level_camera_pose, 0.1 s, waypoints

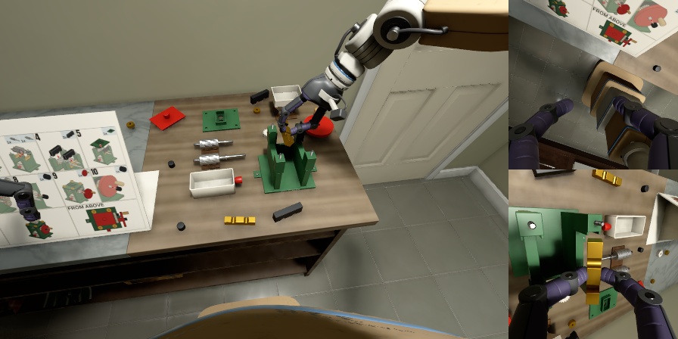R 84 398 417, -53 85 -5, -84 -53 -11, 9, tips 0 -13 145, 0 13 146. L -363 320 136, 0 100 0, 82 0 57, 45, tips 0 31 146, 0 -31 146. Base. Camera 576, 0 80 59, 100 0 0
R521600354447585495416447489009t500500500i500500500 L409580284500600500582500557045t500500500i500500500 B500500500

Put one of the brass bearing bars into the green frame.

R527600355476597498404476487000t500529483i500459471 L410580284500600500582500557046t500501500
